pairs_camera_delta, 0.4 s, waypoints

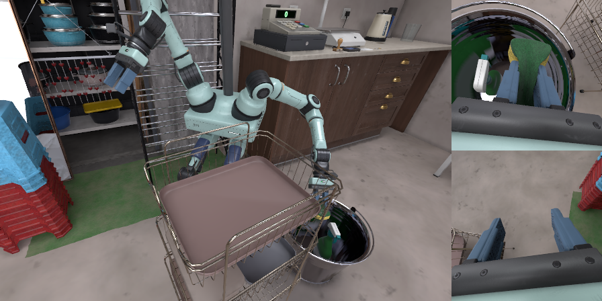R -345 -205 677, -52 86 -4, -72 -41 56, 70. L 419 246 959, -8 99 -14, -100 -7 4, 25. Camera 1133, 4 -83 -56

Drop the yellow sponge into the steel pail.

R: position x=+0 y=+0 z=+0 | L: position x=-7 y=+102 z=+72 rotation rx=-0.4 ry=+3.3 rz=+2.3 grip=-5
